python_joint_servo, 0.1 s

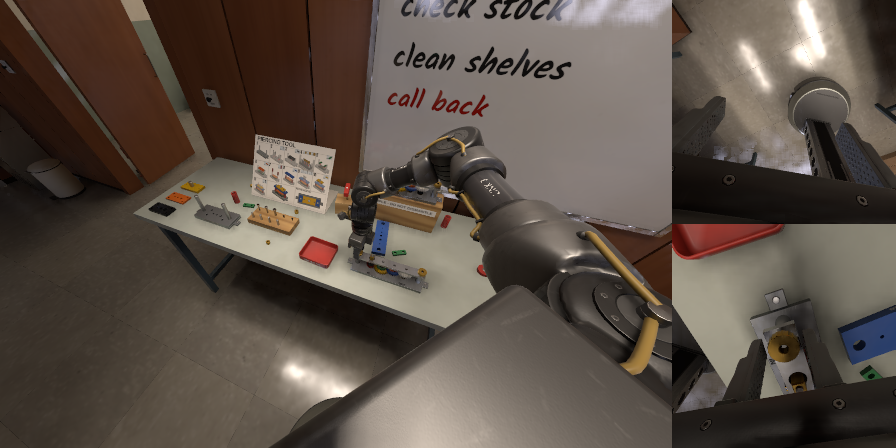R joints 87 38 -123 87 -55 -1 -76, 528 -350 78, 0 0 -100, 58 -82 0, 37. L joints -27 139 29 104 -70 39 135, 467 429 474, 0 0 -100, 0 -100 0, 110. Torso joints 899. Base. Head -28 46. Camera 121 -38 746, 61 -33 -72, -47 -88 0
right.servo_j([1.513, 0.664, -2.154, 1.510, -0.953, -0.014, -1.328])
right.gripper.move(0.037)
left.servo_j([-0.467, 2.420, 0.512, 1.821, -1.223, 0.674, 2.364])
left.gripper.move(0.110)
torso.move(0.899)
base.move(0.000, 0.000, 0.000)
head.move(-0.487, 0.801)

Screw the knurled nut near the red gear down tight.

right.servo_j([1.513, 0.666, -2.154, 1.511, -0.952, -0.015, -1.328])
right.gripper.move(0.019)
